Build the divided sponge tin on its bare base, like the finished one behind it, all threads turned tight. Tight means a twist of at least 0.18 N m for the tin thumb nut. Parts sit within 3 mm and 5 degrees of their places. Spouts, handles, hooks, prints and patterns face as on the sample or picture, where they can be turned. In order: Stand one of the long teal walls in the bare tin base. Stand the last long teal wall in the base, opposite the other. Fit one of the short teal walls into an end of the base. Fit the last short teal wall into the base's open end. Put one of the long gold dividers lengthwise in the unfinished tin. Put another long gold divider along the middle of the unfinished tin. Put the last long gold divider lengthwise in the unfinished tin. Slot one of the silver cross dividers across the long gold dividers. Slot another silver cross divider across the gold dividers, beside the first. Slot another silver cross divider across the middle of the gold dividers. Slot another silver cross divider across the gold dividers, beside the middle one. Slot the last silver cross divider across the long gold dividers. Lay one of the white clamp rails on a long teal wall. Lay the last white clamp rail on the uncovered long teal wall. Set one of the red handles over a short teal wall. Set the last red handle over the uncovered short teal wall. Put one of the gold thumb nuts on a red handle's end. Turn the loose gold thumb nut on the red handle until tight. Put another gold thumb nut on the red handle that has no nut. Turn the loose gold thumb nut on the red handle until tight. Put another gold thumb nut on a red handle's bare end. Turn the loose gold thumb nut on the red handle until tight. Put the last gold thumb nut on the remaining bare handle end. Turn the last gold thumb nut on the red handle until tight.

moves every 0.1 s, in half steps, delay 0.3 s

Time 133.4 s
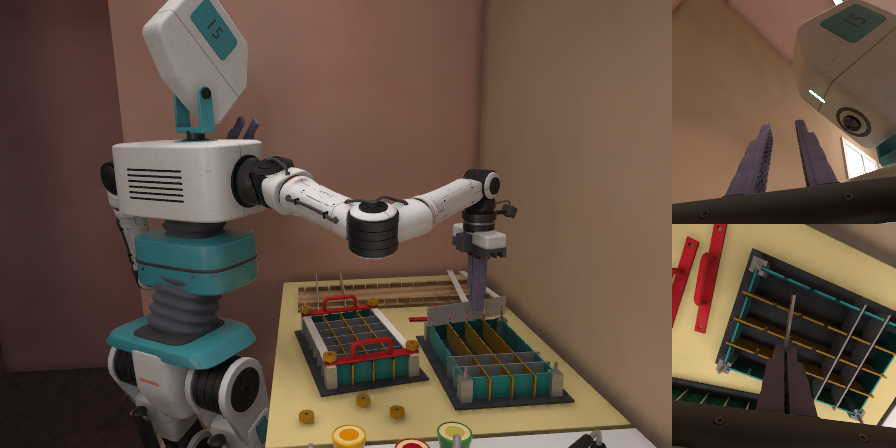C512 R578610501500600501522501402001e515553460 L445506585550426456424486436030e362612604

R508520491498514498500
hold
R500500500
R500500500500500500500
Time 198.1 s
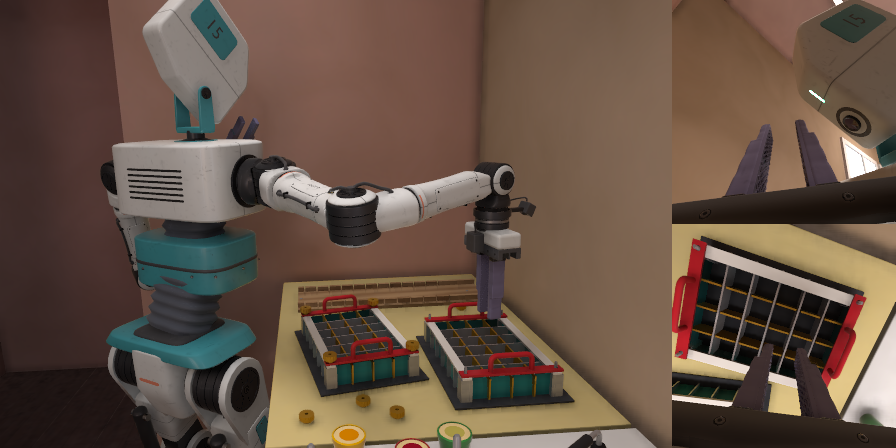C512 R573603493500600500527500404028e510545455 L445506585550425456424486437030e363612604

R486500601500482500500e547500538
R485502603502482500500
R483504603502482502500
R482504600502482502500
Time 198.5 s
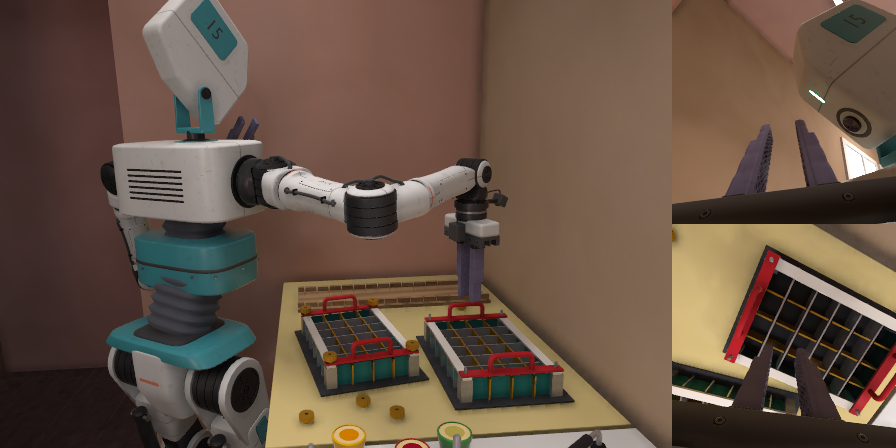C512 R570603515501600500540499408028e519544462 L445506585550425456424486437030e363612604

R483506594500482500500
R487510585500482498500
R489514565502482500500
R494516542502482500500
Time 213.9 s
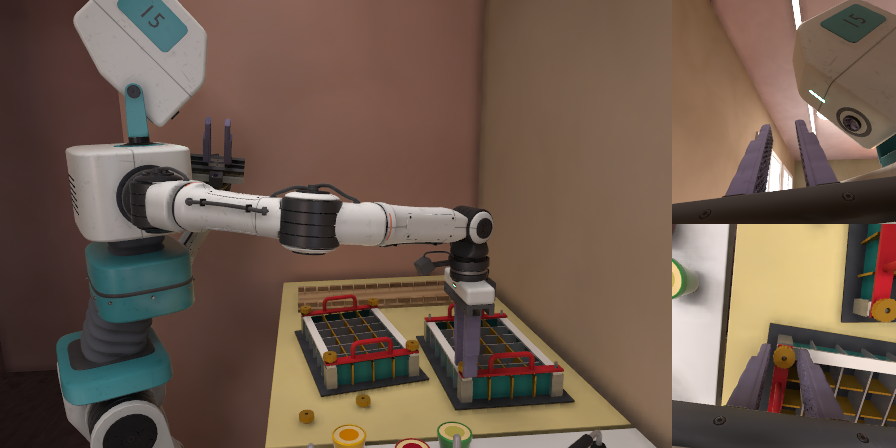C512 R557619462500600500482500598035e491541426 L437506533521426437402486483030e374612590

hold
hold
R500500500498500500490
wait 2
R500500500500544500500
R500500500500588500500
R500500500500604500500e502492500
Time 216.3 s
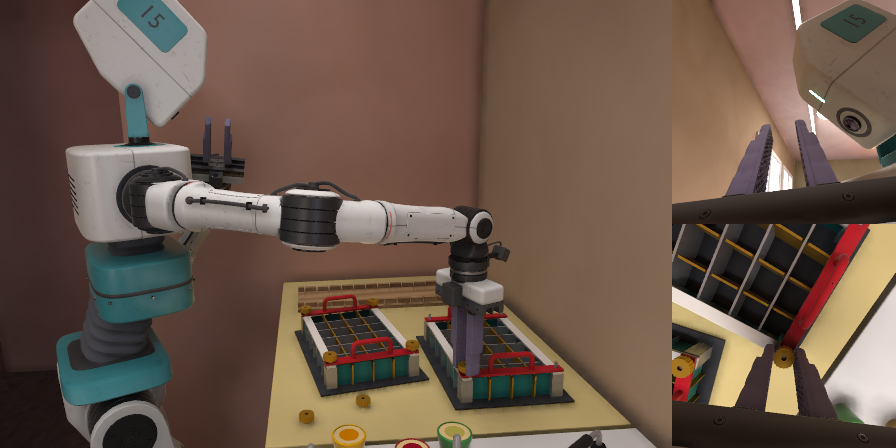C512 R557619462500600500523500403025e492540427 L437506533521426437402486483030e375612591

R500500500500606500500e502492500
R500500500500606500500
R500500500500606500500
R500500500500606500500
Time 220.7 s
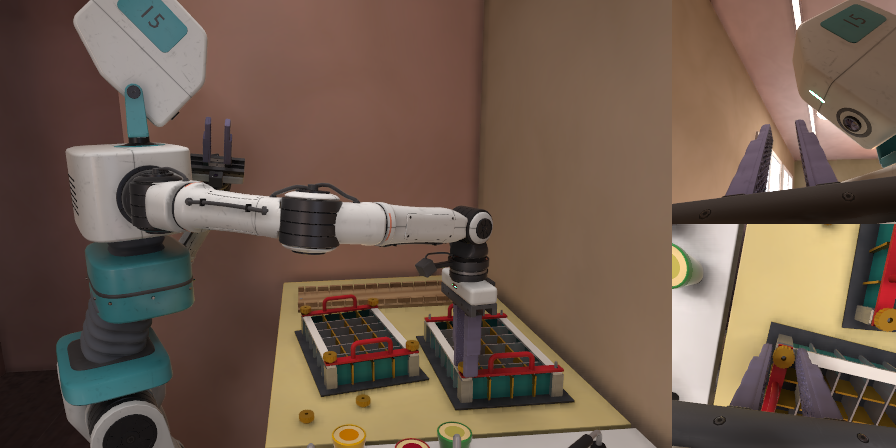C512 R557619462500600500479500598025e491541426 L437506533521426437402486483030e375612591

R500500500500500500492
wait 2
R500500500500544500500
R500500500500588500500
R500500500500604500500
R500500500500606500500
R500500500500606500500e504494503
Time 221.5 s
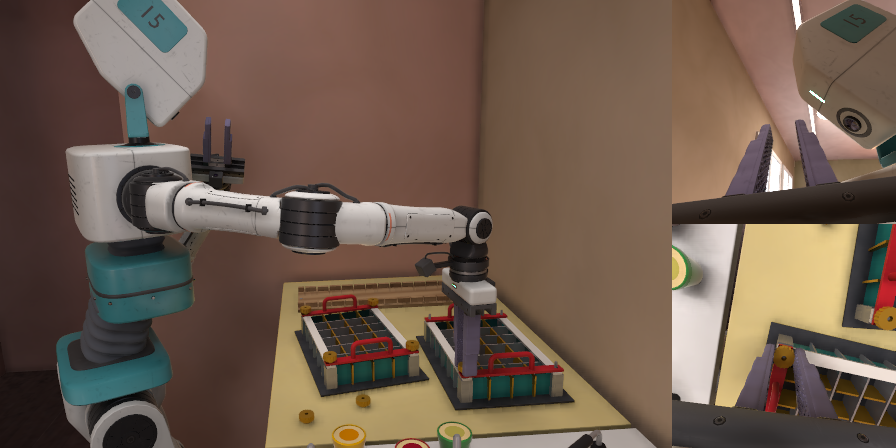C512 R557619462500600500502500600025e491541426 L437506533521425437402486483030e375612591

R500500500500606500500
R500500500500606500500
R500500500500606500500
R500500500500606500500
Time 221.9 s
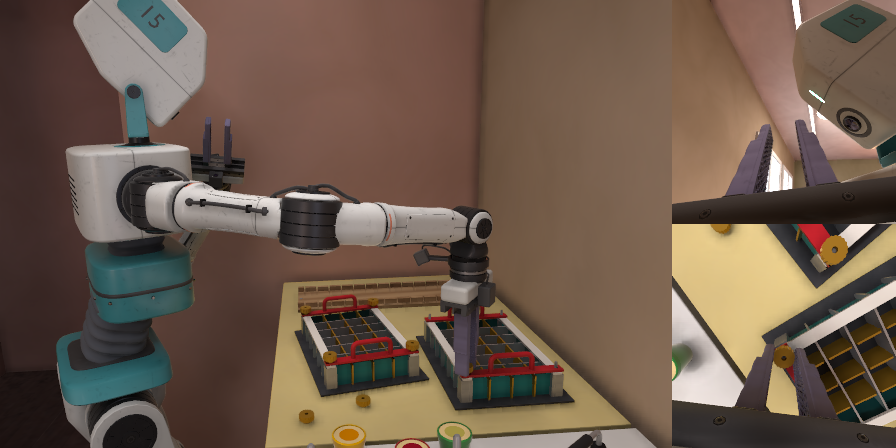C512 R557619462500600500573500569025e492540427 L436506533521426437402486483030e374612590

R500500500500606500500
R500500500500604500500
R500500500500604500500e502492500
R500500500500606500500
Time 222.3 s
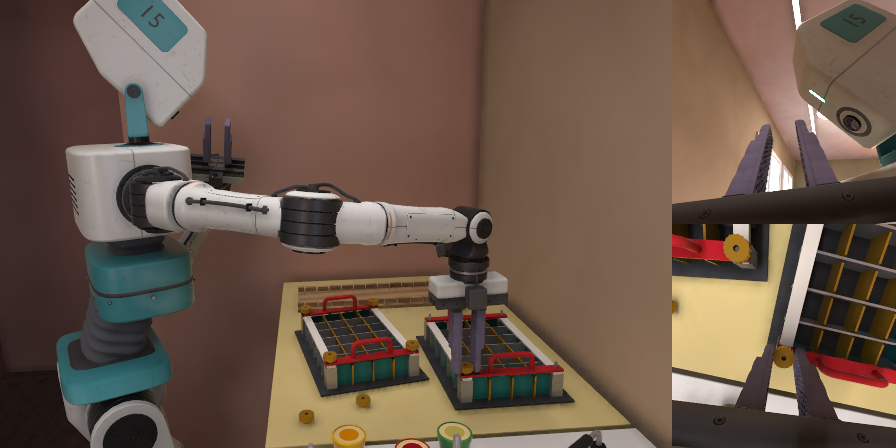C512 R557619462500600500600500496025e492541427 L437506533521425437402486483030e374612590

R500500500500606500500
R500500500500606500500
R500500500500606500500
R500500500500606500500
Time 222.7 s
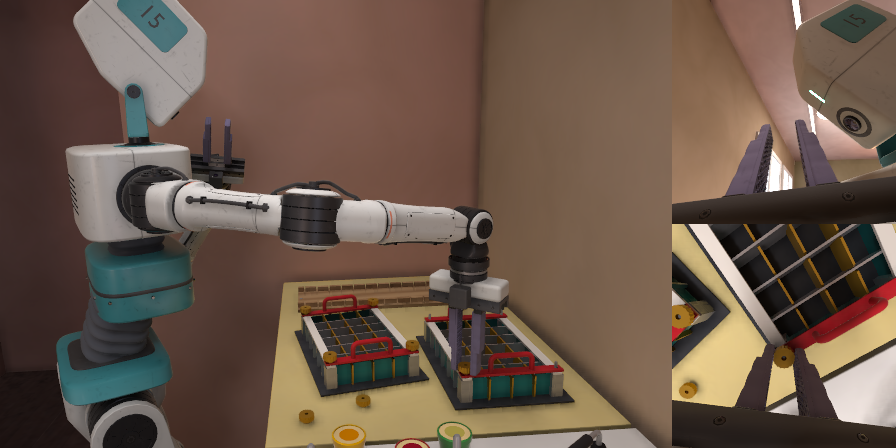C512 R557619462500600500567500426025e492540427 L437506533521425437402486483030e375612590

R500500500500606500500
R500500500500606498500
R500500500500606498500
R500500500500606500500e500494500
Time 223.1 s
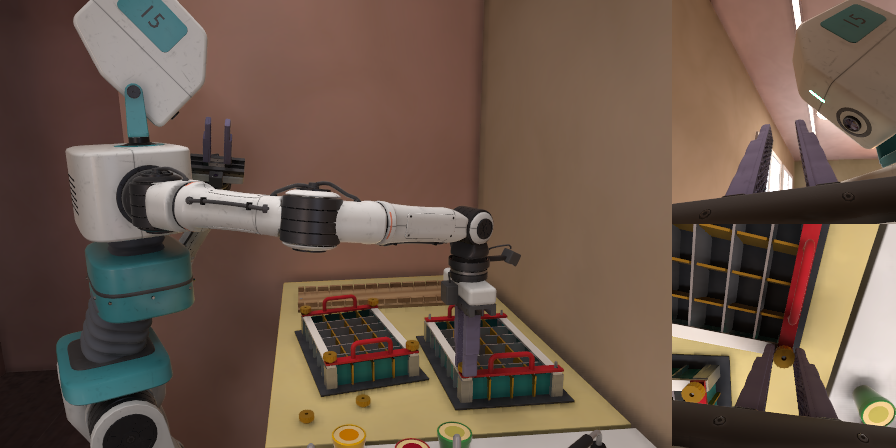C512 R557619462500600500494500400025e492540427 L437506533521425437402486483030e375612591

R500500500500606500500
R500500500500606500500
R500500500500606500500
R500500500500606500500
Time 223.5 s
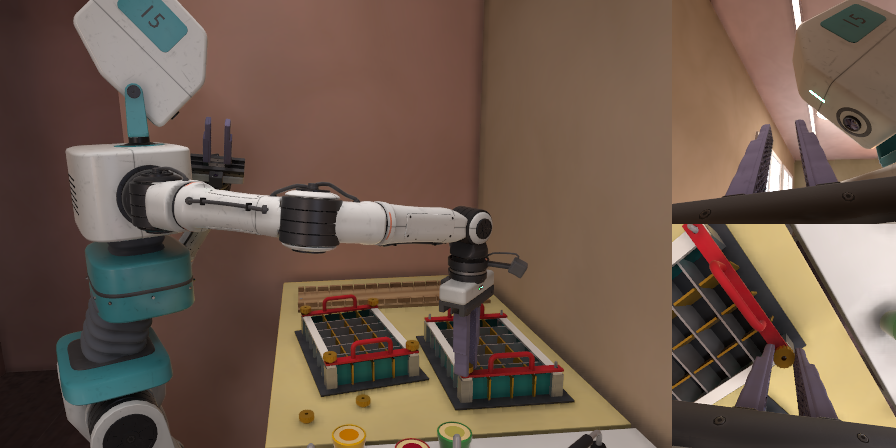C512 R557619462500600500424500435025e492540427 L436506533521426437402486483030e374612590

R500500500500604500500
R500500500500604500500e502494500
R500500500500598500510
R500500500500560500500
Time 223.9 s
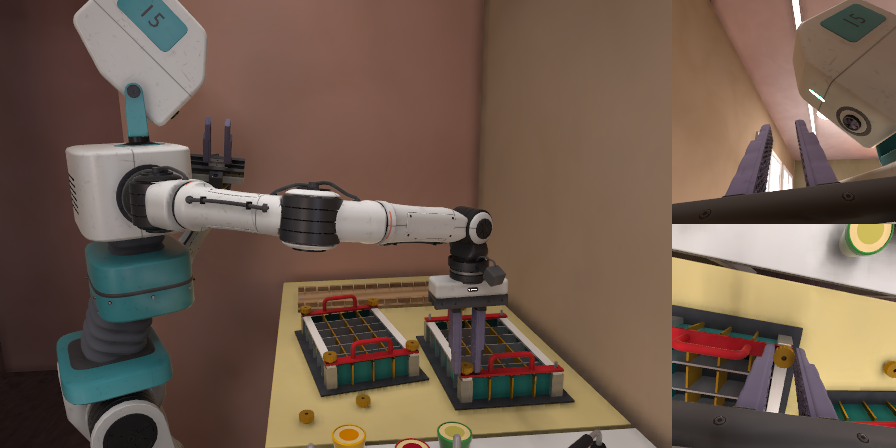C512 R557619462500600500400500509025e492540427 L437506533521426437402486483030e374612590

R500500500500510500500
R500500500500456500500
R500502500500416500500
R500502498500398500500
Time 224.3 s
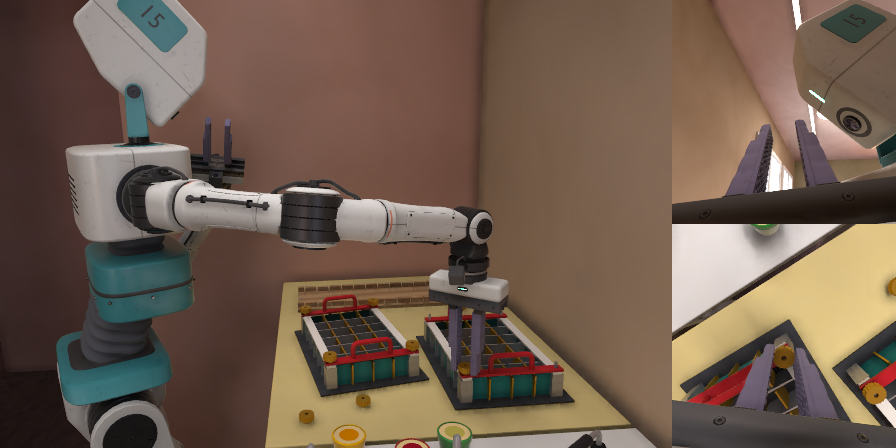C512 R557619462500600500420500560035e492539427 L437506533521425437402486483030e374612590

R500500500500394500500
R500498500500394500500
R500500500500396500500
R500500500500396500500e502496500
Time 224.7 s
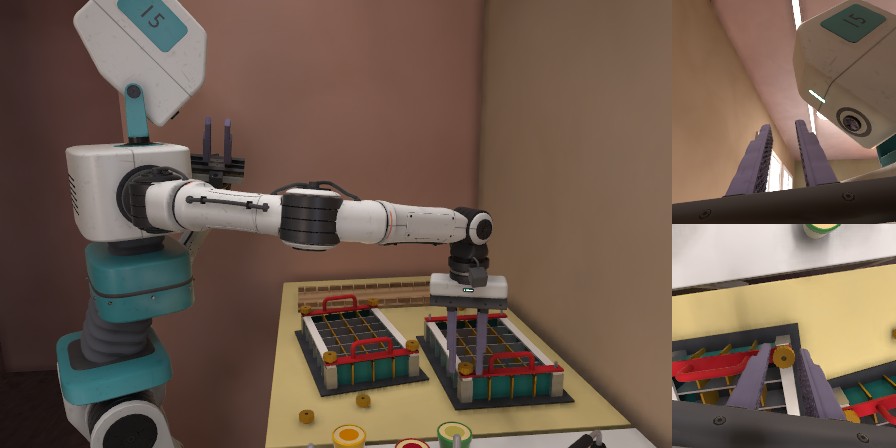C512 R557620461500600500400500502035e492540427 L437506533521426437402486483030e374612590

R500500500500396500500
R500500502500396500500
R500500500500394500500
R500500500500394500500
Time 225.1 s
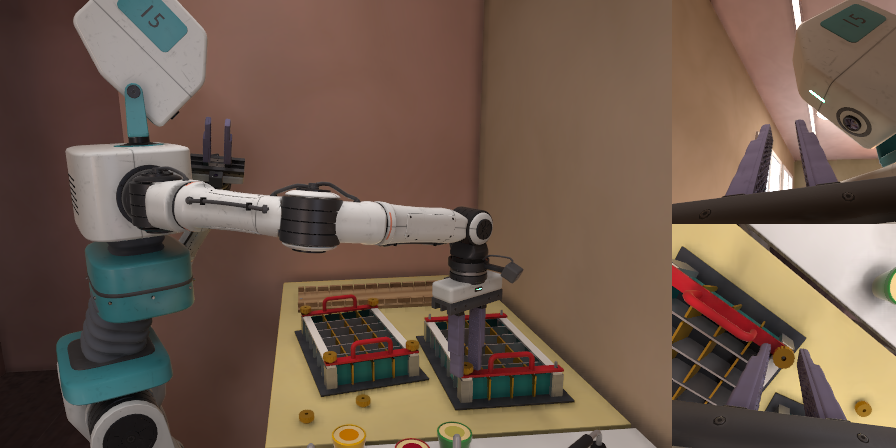C512 R557619461500600500428500430035e492540427 L437506533521426437402486483030e374612590

R500500500500396500500
R500500500500396500500
R500500500500396500500
R500500500500396500500e502494500
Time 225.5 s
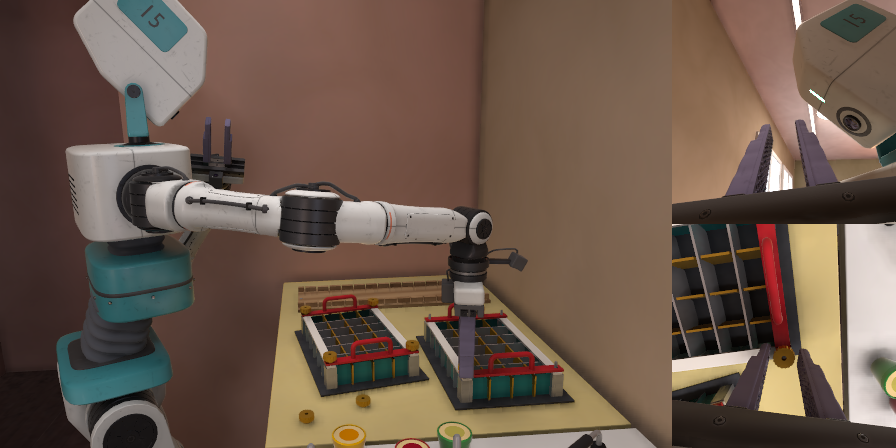C512 R557619462500600500499500400035e492541427 L437506533521426437402486483030e374612590

R500500500500396500500
R500500500500394500500
R500500500500394502500
R500500500500396502500
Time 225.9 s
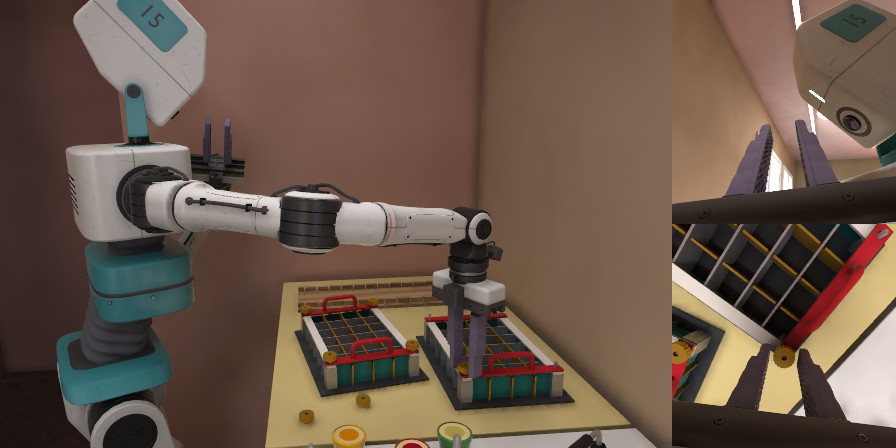C512 R557619462500600500570500429035e492540427 L437506533521426437402486483030e374612590

R500500500500396500500
R500500500500396500500
R500500500500396500500
R500500500500394500500
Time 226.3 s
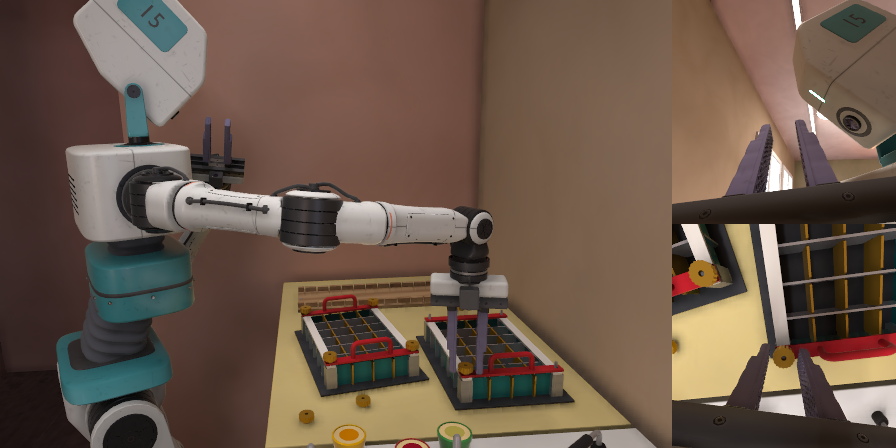C512 R557620462500600500599500510035e492541427 L437506533521425437402486483030e374612590

R500500500500394500500e502492500
R500500500500396500500
R502500500500396500500
R500500498500396502500
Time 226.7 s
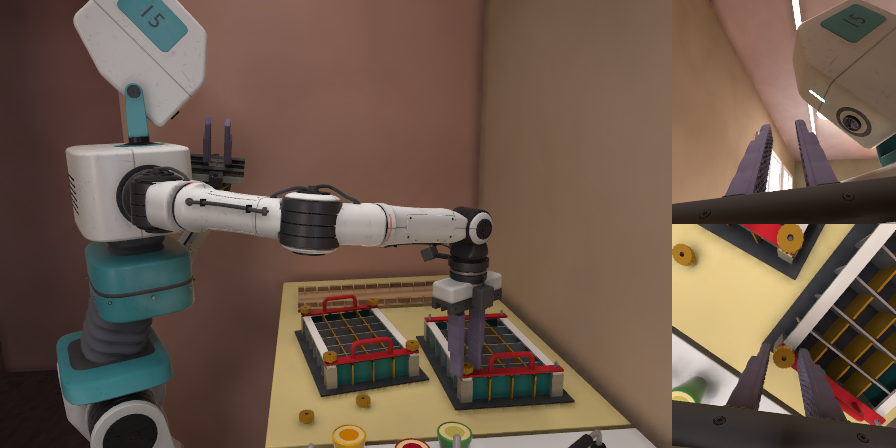C512 R557619462500600500570500571035e492541427 L437506533521425437402486483030e374612590

R500500500500402502485
R500500500500436500500
R500500500500474498500
R500500500500494500500
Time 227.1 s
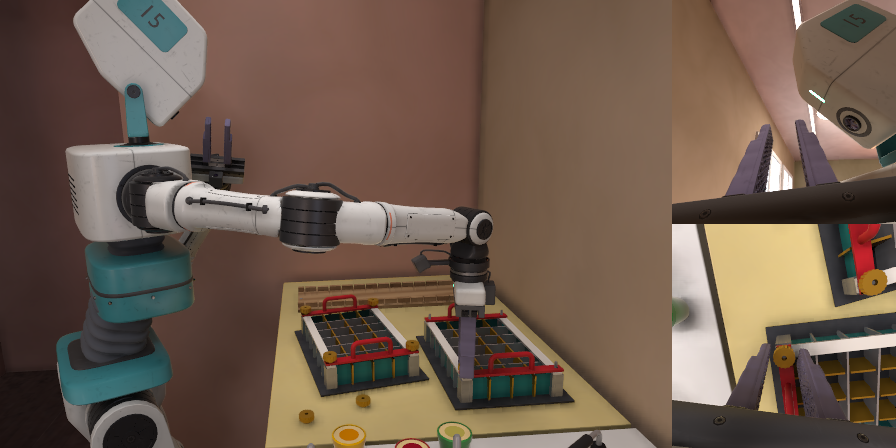C512 R557619461499600500500500600035e492541427 L437506533521426437402486483030e374612590

hold
R500500500500500500500
R500500500500500500492
hold
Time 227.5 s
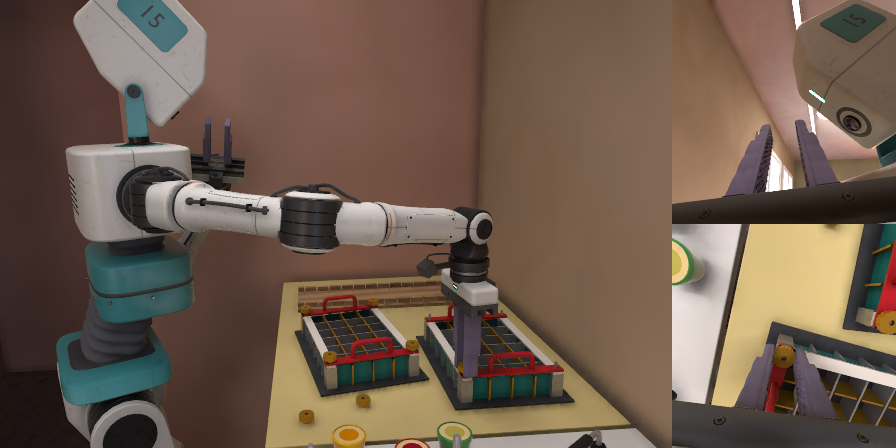C512 R557620462499600500479500598025e492541427 L437506533521426437402486483030e374612590

hold
R500500500500546500500
R500500500500592500500
R500500500500608500500
R500500500498604500500
R500500500498580500500
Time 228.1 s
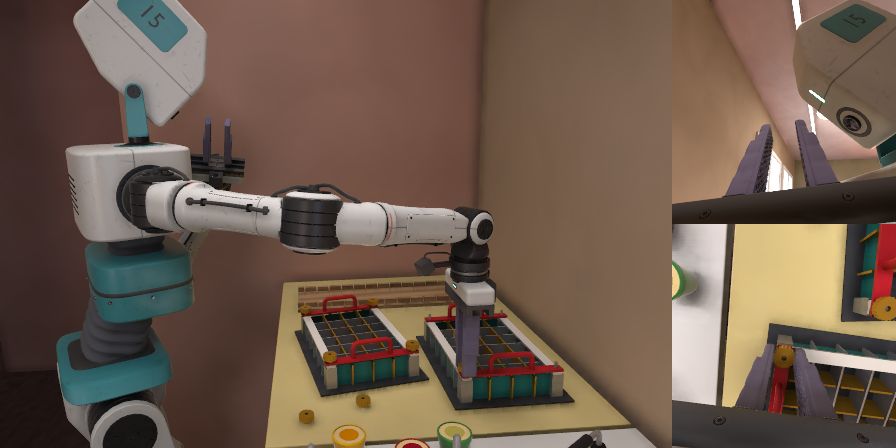C512 R557620462500600500523500597025e492541427 L437506533521426437402486483030e374612590

R500500500500552500500
R500500500500538500500e502490500
R500500500500536500500
R500500500500536500500
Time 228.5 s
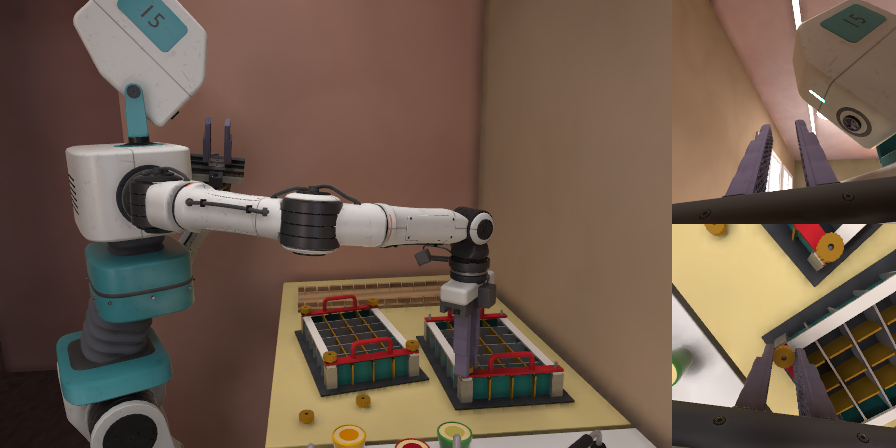C512 R557620462500600500567500574025e492541427 L437506533521426437402486483030e374612590

R500500500500540500500
R500500500500566500500
R500500500500594500500
R500500500500608500500
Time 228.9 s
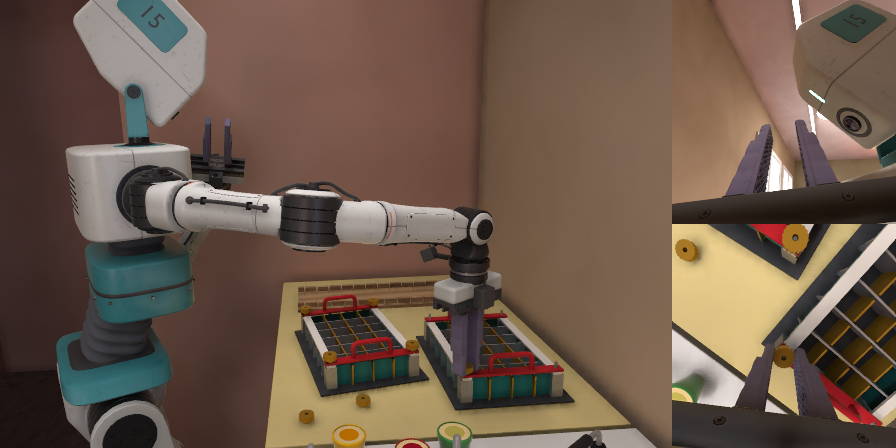C512 R557620462500600500585500552025e492540427 L437506533521425437402486483030e375612591

R500500500500610500500
R500500500500610500500
R500500500500604500500
R500500500500580500500
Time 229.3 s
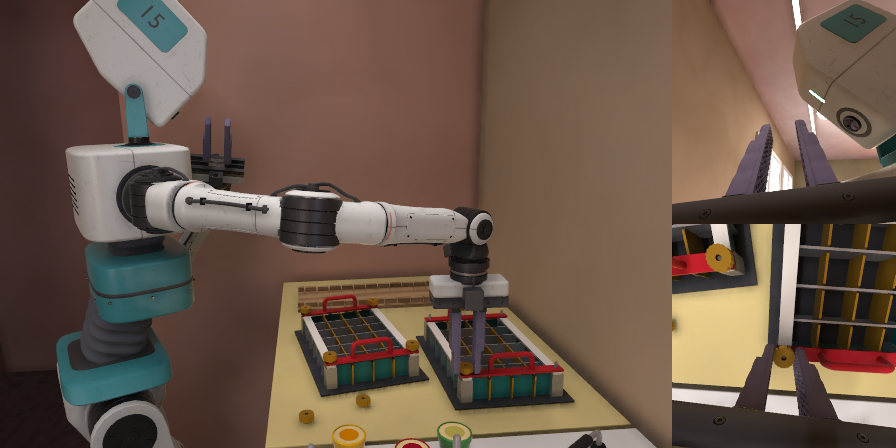C512 R557620462500600500598500479025e492541427 L437506533521425437402486483030e375612591

R500500500500552500500
R500500500500538500500
R500500500500536500500
R500500500500536500500
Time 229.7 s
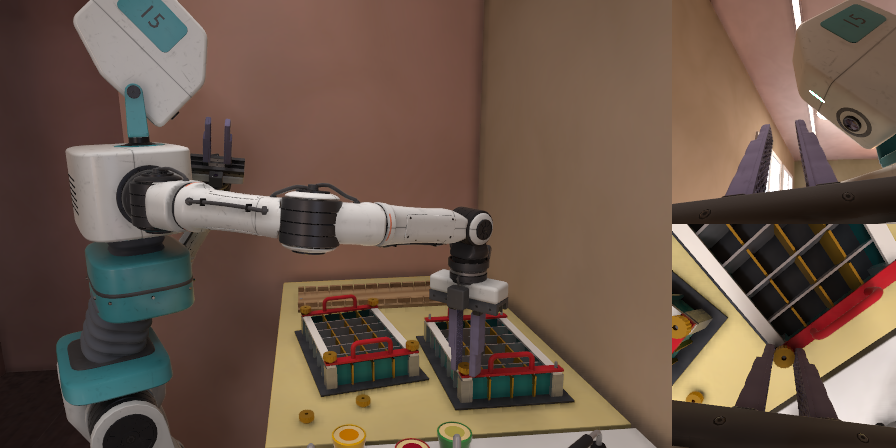C512 R557620462500600500568500427025e491541426 L437506533521426437402486483030e375612591

R500500500500542500500e502490500
R500500500500566500500
R500500500500588500500
R500500500500576500500
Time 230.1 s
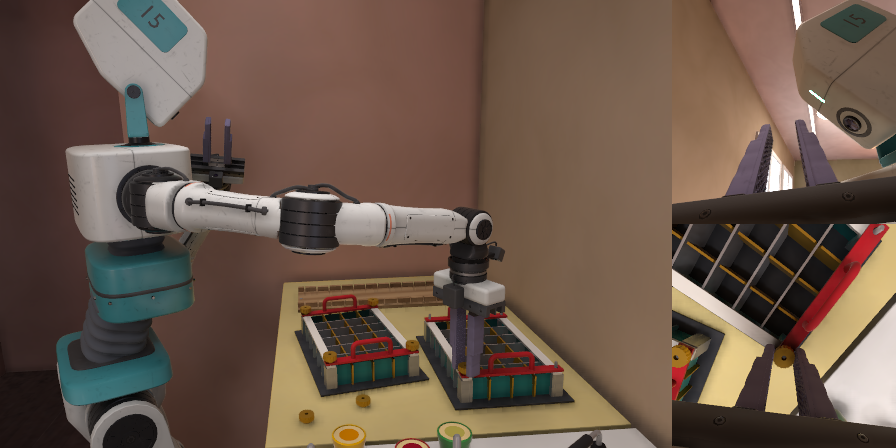C512 R557620462500600500545500410025e492540427 L437506533521426437402486483030e375612591

R500500500500552500500
R500500500500540500500
R500500500500536500500
R500500500500536500500
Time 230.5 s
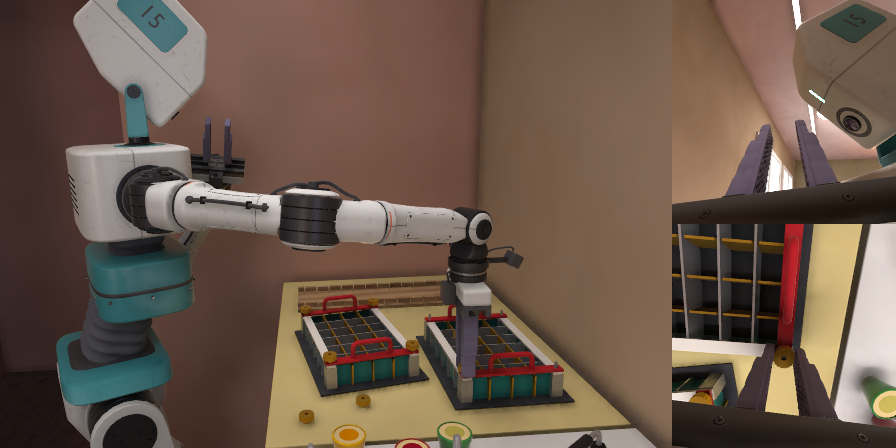C512 R557620462500600500493500400025e492540427 L437506533521426437402486483030e375612590

R500500500500540500500
R500500500500566500500
R500500500500594500500
R500500500500608500500
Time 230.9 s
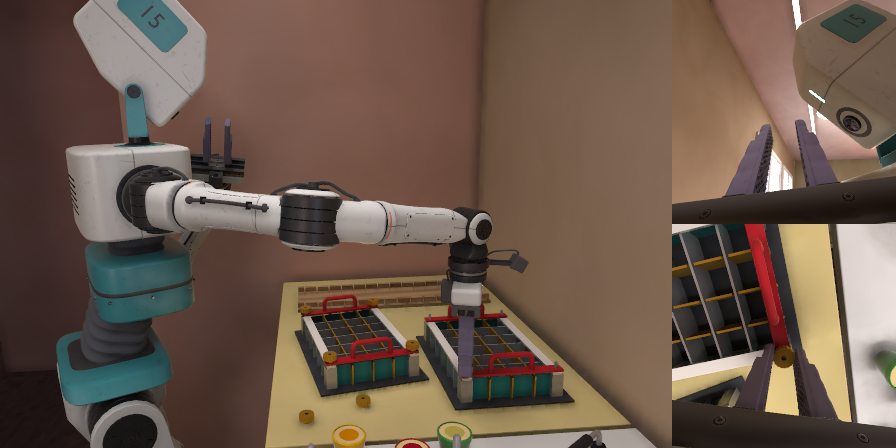C512 R557620462500600500464500407025e492540427 L437506533521425437402486483030e375612590

R500500500500604500500
R500500500500578500500
R500500500500552500500
R500500500500540500500
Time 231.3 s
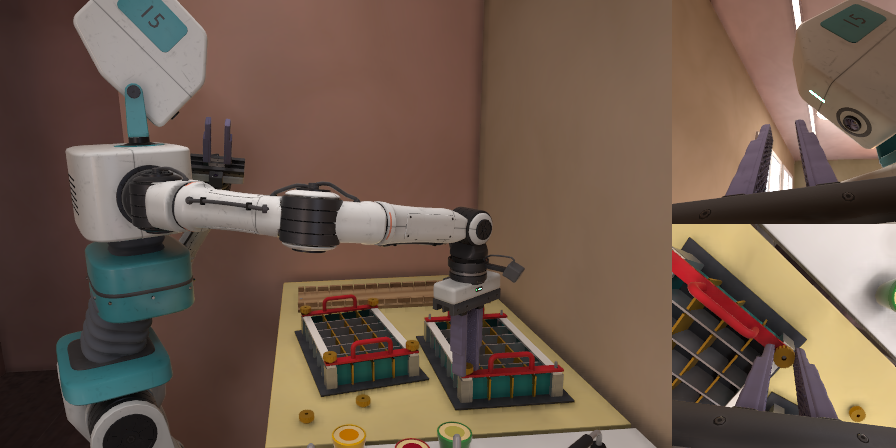C512 R557620462500600500410500455025e492540427 L437506533521425437402486483030e375612590

R500500500500536500500e502490500
R500500500500536500500
R500500500500536500500
R500500500500536500500
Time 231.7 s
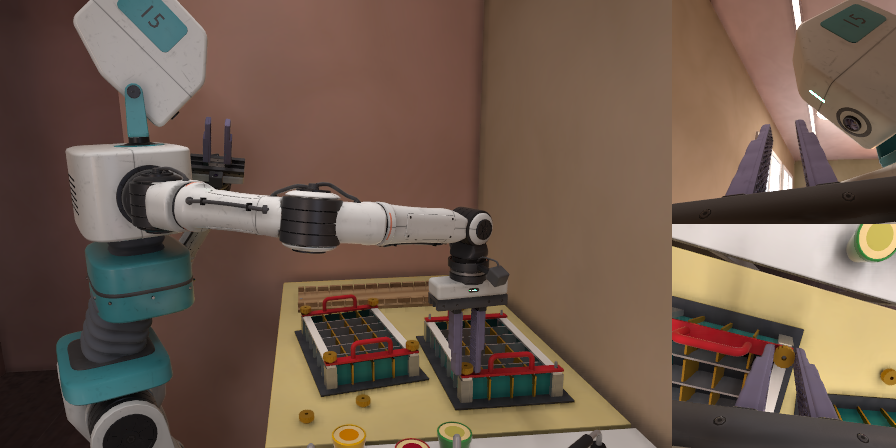C512 R557620462500600500401500488025e492540427 L437506533521426437402486483030e374612590

R500500500500536500500
R500500500500536500500
R500500500500536500500
R500500500500536500500
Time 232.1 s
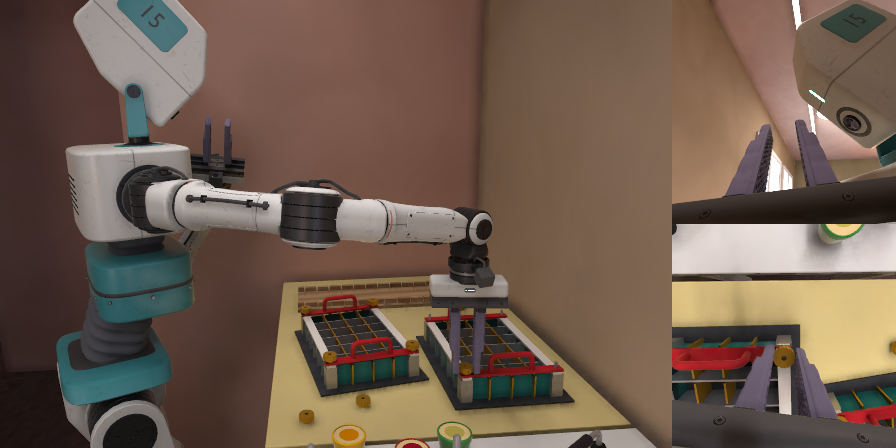C512 R557620462500600500401500516025e492539427 L437506533521426437402486483030e374612590

R500500500500532500500
R500500500500520500500
hold
hold
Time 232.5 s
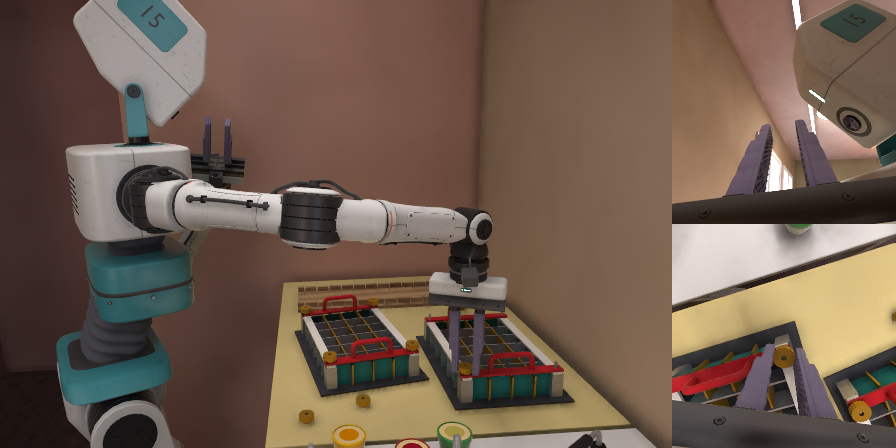C512 R557620462500600500409500542025e492540427 L437506533521425437402486483030e374612590

R500500500500496500510
R500500500500488500500
R500500500500450500500
R500500500500412500500
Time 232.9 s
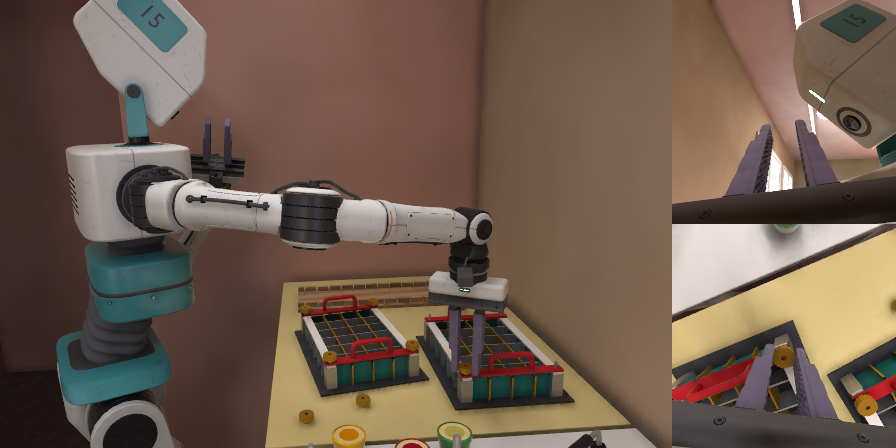C512 R557620462500600500410500544025e492540427 L437506533521425437402486483030e374612590

R500500500500396500500
R500500500500392500500
R500500500500390500500
R500500500500390500500
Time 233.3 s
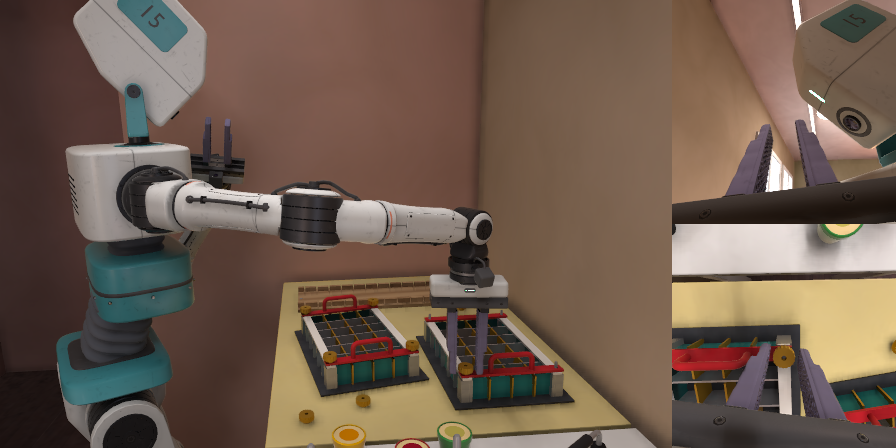C512 R557620462500600500400500490035e492540427 L437506533521425437402486483030e374612590

R500500500500392500500e498496498
R500500500500392500500
R500500500500392500500
R500500500500392500500
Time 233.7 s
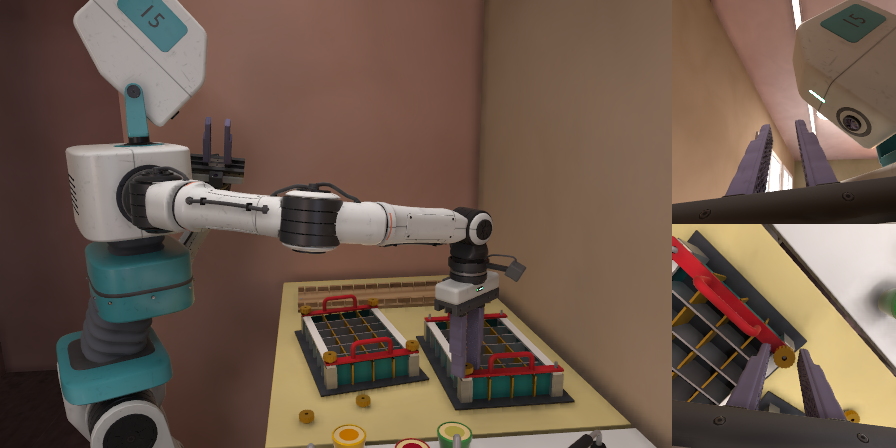C512 R557620462500600500440500420035e492540427 L437506533521426437402486483030e374612590

R500500500500392500500
R500500500500392500500
R500500500500390500500
R500500500500390500500e502492500
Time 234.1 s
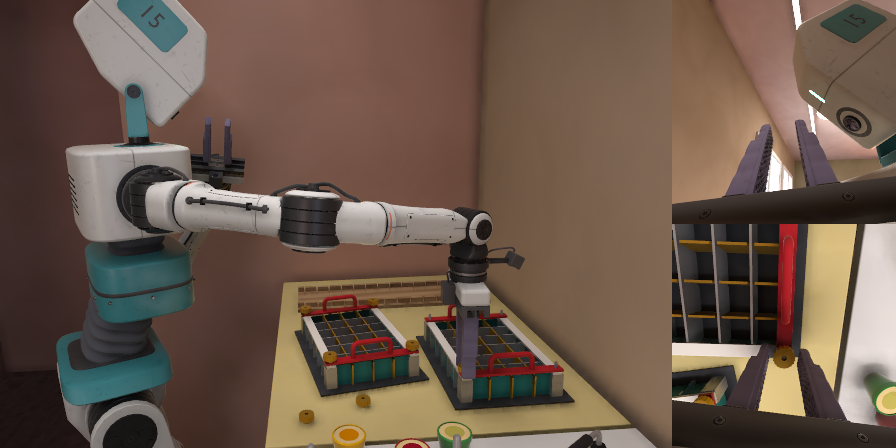C512 R557620462500600500517500401035e492541427 L437506533521426437402486483030e374612590

R500500500500392500500
R500498500500392500500
R500500500500392500500
R500500500500392502500
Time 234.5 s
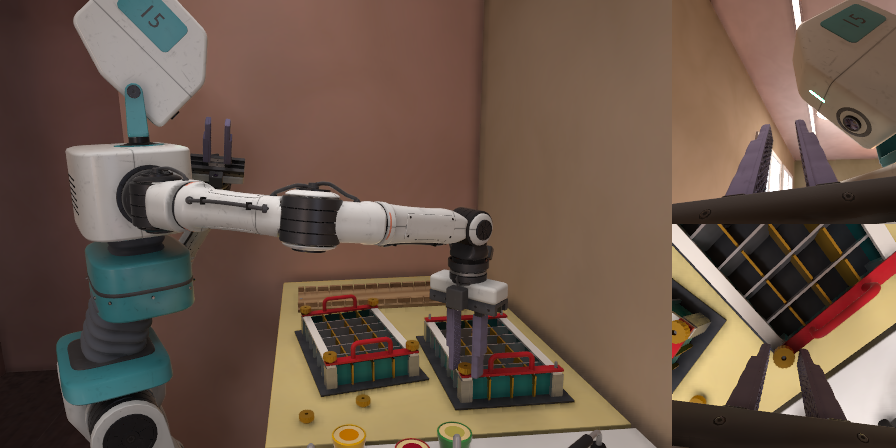C512 R557620462500600500584500445035e492540427 L437506533521426437402486483030e374612590

R500500500500392502500
R500500500500390500500
R500500500500390500500
R500500500500392500500
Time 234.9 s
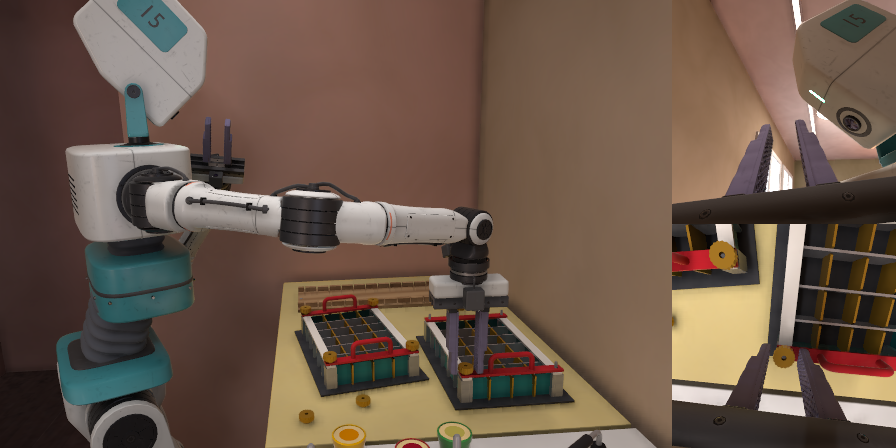C512 R557620462499600500597501524035e492541427 L437506533521426437402486483030e374612590

R500500500500392500500
R500500498500392500500e502494500
R500500500500392500500
R502500500500398500484
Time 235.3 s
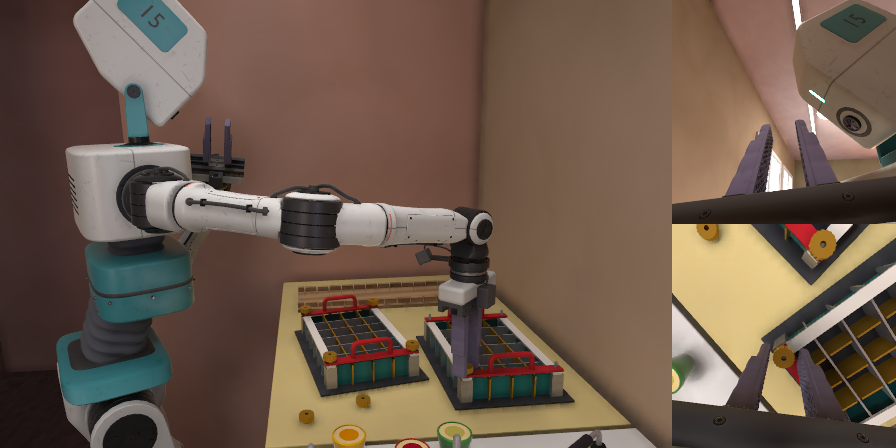C512 R557620462500600500549500587035e492541427 L437506533521425437402486483030e374612590

R500502500500434500500
R500500500500472500500
hold
hold
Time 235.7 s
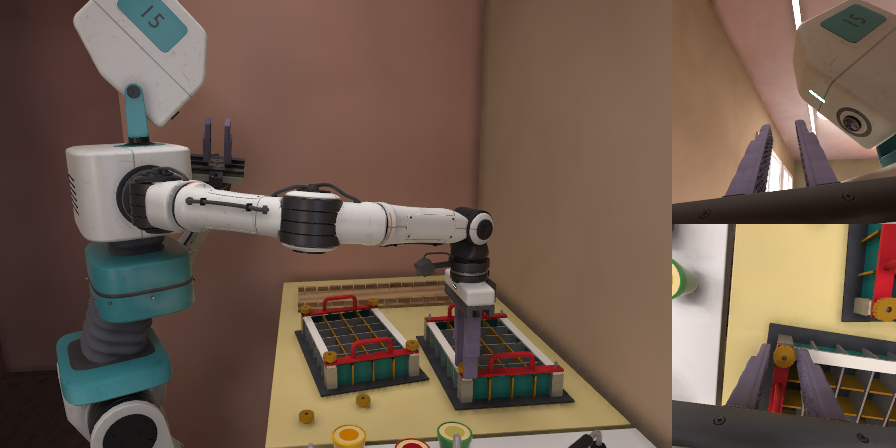C512 R557620462500600500483500598035e492541427 L437506533521425437402486483030e375612590

hold
hold
R500500500500500500492
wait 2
R500500500500546500500
R500500500500592500500
R500500500500608500500
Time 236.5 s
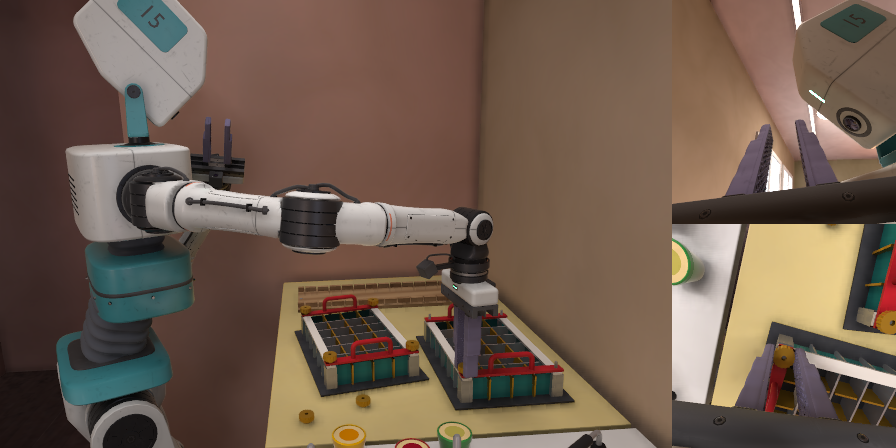C512 R557620462500600500479500598025e492541427 L437506533521426437402486483030e375612590

R500500500500610500500
R500500500500610500500
R500500500500610500500e504496503
R500500500500610500500
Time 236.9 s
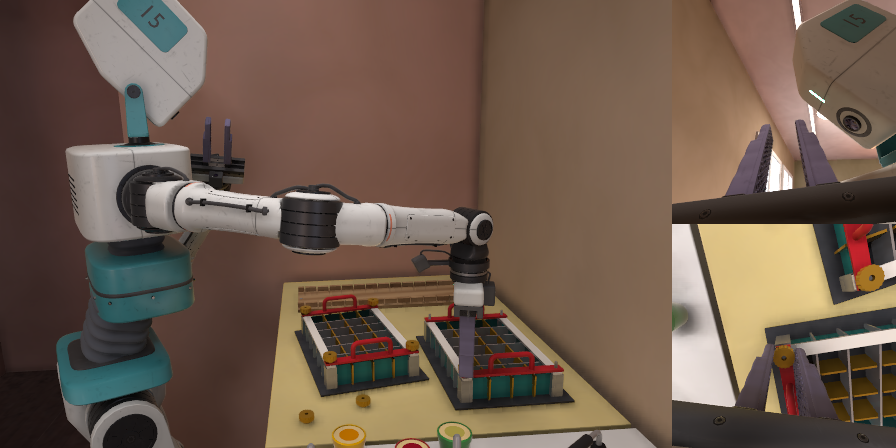C512 R557620462500600500542500591025e492541427 L437506533521426437402486483030e375612590

R500500500500610500500
R500500500500608500500
R500500500500608500500
R500500500500610500500
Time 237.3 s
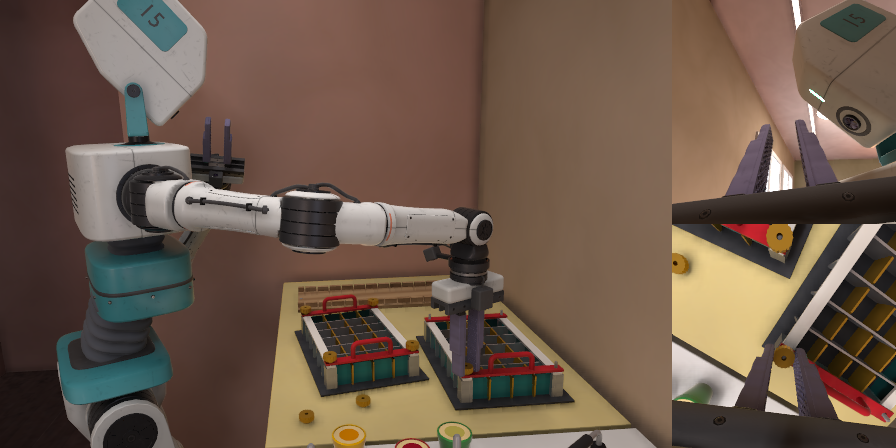C512 R557620461500600500595500530025e492541427 L436506533521426437402486483030e374612590

R500500500500610500500e502492500
R500500500500610500500
R500500500500610500500
R500500500500610500500
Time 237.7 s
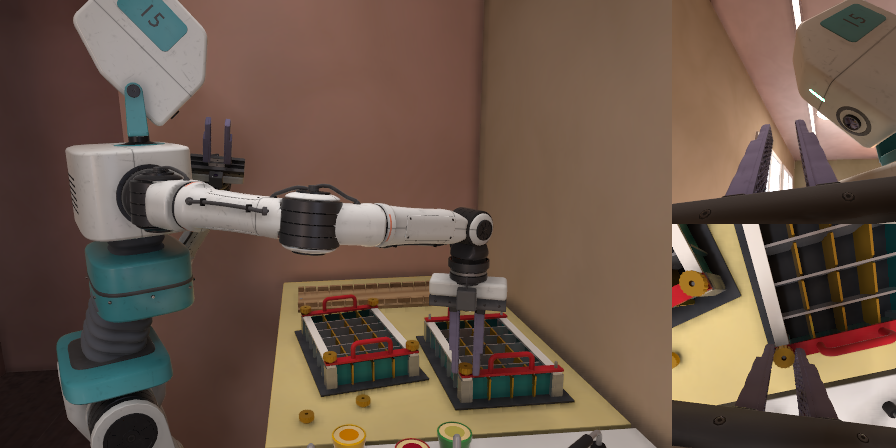C512 R557620461500600500587500450025e492540427 L437506533521425437402486483030e374612590

R500500500500610500500
R500500500500612500500
R500500500500486500500
hold
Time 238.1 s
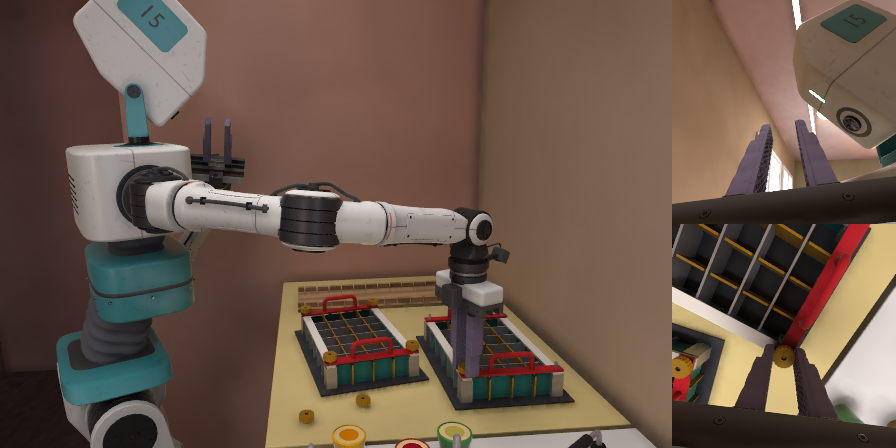C512 R557620462500600500523500403025e492540427 L437506533521425437402486483030e374612590

hold
hold
hold
R500500500500524500500
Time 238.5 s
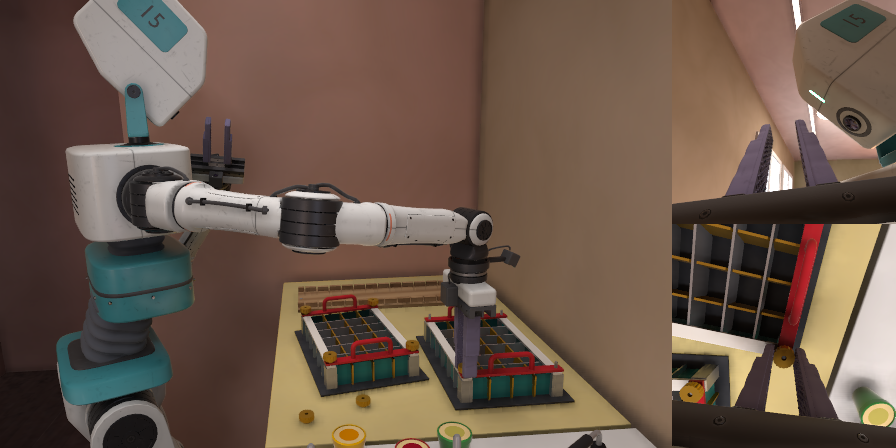C512 R557620462500600500519500402025e492541427 L437506533521426437402486483030e374612590

R500500500500548500500
R500500500500560500500
R500500500500560500500
R500500500500550500500
